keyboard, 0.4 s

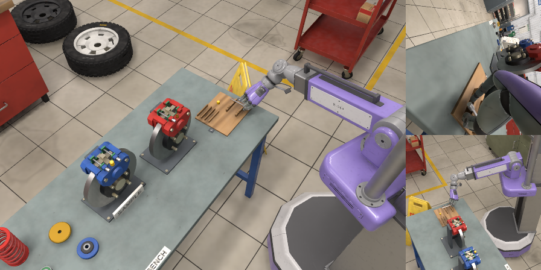R 197 1182 1067, -38 88 28, -59 0 -80, 9, tips 15 28 122, 15 68 123, 7 36 87, -8 31 78, -19 32 70. Base. Camera 1214, 0 79 61, 100 0 0

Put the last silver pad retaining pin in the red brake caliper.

> x3 thumb 0 3 0 index 0 -2 0
